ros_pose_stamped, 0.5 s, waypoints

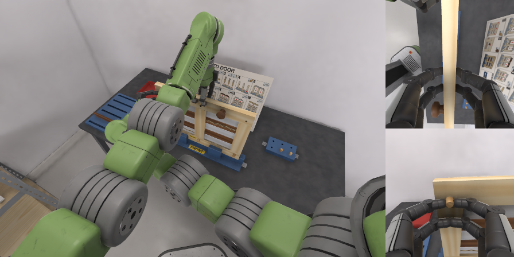R 716 35 1006, 81 -58 -14, -58 -81 -1, 8, tips 18 -12 131, 18 12 131, -18 5 129, -18 -5 129. L 621 -127 1056, 0 0 -100, 82 -58 0, 15, tips 19 15 145, 18 -16 146, -18 -16 146, -18 15 146. Base. Head -9 52. Camera 110 -11 1534, 61 -9 -79, -15 -99 0
right_pose: {position: {x: 0.7164, y: 0.0352, z: 1.0062}, orientation: {x: 0.718, y: -0.232, z: 0.626, w: 0.199}}
right_gripper: {position: 0.0080}
right_thumb: {thumb_x: 0.0184, thumb_y: -0.0115, thumb_z: 0.1305}
right_index: {index_x: 0.0184, index_y: 0.0124, index_z: 0.1311}
right_middle: {middle_x: -0.0184, middle_y: 0.0051, middle_z: 0.1289}
right_ring: {ring_x: -0.0184, ring_y: -0.0050, ring_z: 0.1286}
left_pose: {position: {x: 0.6211, y: -0.1268, z: 1.0555}, orientation: {x: -0.888, y: -0.460, z: 0.000, w: 0.002}}
left_gripper: {position: 0.0149}
left_thumb: {thumb_x: 0.0185, thumb_y: 0.0147, thumb_z: 0.1450}
left_index: {index_x: 0.0184, index_y: -0.0162, index_z: 0.1458}
left_middle: {middle_x: -0.0184, middle_y: -0.0157, middle_z: 0.1457}
left_ring: {ring_x: -0.0184, ring_y: 0.0152, ring_z: 0.1459}
base: {forward: 0.0000, left: 0.0000, turn_left: 0.000}
head: {pan: -0.150, tilt: 0.900}

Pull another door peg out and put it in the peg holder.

right_pose: {position: {x: 0.6910, y: 0.0529, z: 1.0064}, orientation: {x: 0.717, y: -0.232, z: 0.626, w: 0.199}}
right_gripper: {position: 0.0003}
right_thumb: {thumb_x: 0.0184, thumb_y: 0.0067, thumb_z: 0.1166}
right_index: {index_x: 0.0184, index_y: -0.0166, index_z: 0.1070}
right_middle: {middle_x: -0.0184, middle_y: -0.0202, middle_z: 0.1078}
right_ring: {ring_x: -0.0184, ring_y: 0.0202, ring_z: 0.1076}
left_pose: {position: {x: 0.6218, y: -0.1274, z: 1.0567}, orientation: {x: -0.890, y: -0.456, z: -0.002, w: 0.002}}
left_gripper: {position: 0.0000}
left_thumb: {thumb_x: 0.0184, thumb_y: -0.0156, thumb_z: 0.1263}
left_index: {index_x: 0.0174, index_y: 0.0285, index_z: 0.1157}
left_middle: {middle_x: -0.0194, middle_y: 0.0290, middle_z: 0.1138}
left_ring: {ring_x: -0.0194, ring_y: -0.0270, ring_z: 0.1188}
base: {forward: 0.0000, left: -0.0002, turn_left: 0.000}
